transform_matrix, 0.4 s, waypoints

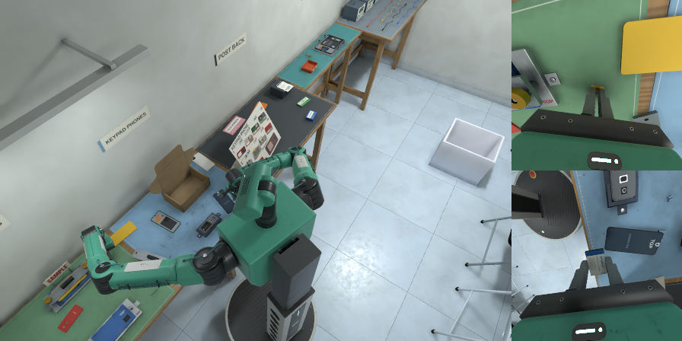R 417 -105 119, 0 -1 -100, 96 27 0, 34. L 614 575 14, -13 2 -99, -9 -100 -1, 7. Base. Camera -413 391 1622, 49 -37 -79, -62 -78 -2
right matrix: -0.265 0.964 0.002 0.417 0.964 0.265 -0.010 -0.105 -0.011 0.000 -1.000 0.119; gripper: 0.034
left matrix: 0.987 -0.089 -0.130 0.614 -0.087 -0.996 0.017 0.575 -0.131 -0.006 -0.991 0.014; gripper: 0.007
base: 0.000 0.000 0.000

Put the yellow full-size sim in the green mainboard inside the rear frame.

right matrix: -0.265 0.964 0.002 0.417 0.964 0.265 -0.010 -0.105 -0.010 0.000 -1.000 0.119; gripper: 0.032
left matrix: 0.969 0.205 -0.141 0.602 0.203 -0.979 -0.027 0.569 -0.143 -0.003 -0.990 0.008; gripper: 0.008
